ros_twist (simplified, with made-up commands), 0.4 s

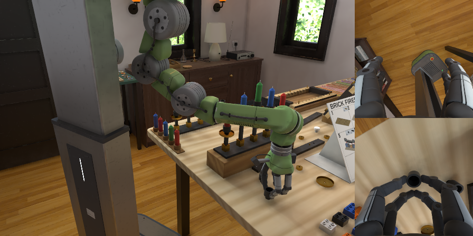R 139 -575 40, 0 0 -100, 72 69 0, 23, tips 18 -19 146, 18 20 146, -18 5 145, -18 -5 145. L 128 463 128, 0 0 -100, 70 -71 0, 126, tips 18 74 147, 18 -74 147, -18 -74 147, -18 74 147. Base. Camera -593 -709 599, 75 53 -40, 57 -82 -2

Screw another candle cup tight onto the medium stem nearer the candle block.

right_twist: {linear: {x: 0.133, y: 0.006, z: 0.162}, angular: {x: 0.01, y: 0.02, z: 0.67}}
right_gripper: {position: 0.008}
right_thumb: {thumb_x: 0.000, thumb_y: 0.000, thumb_z: 0.000}
right_index: {index_x: 0.000, index_y: 0.000, index_z: 0.000}
right_middle: {middle_x: 0.000, middle_y: 0.000, middle_z: 0.000}
right_ring: {ring_x: 0.000, ring_y: 0.000, ring_z: 0.000}
left_twist: {linear: {x: 0.000, y: 0.000, z: 0.000}, angular: {x: 0.00, y: 0.00, z: 0.00}}
left_gripper: {position: 0.126}
left_thumb: {thumb_x: 0.000, thumb_y: 0.000, thumb_z: 0.000}
left_index: {index_x: 0.000, index_y: 0.000, index_z: 0.000}
left_middle: {middle_x: 0.000, middle_y: 0.000, middle_z: 0.000}
left_ring: {ring_x: 0.000, ring_y: 0.000, ring_z: 0.000}
cmd_vel: {linear: {x: 0.000, y: 0.000}, angular: {z: 0.000}}
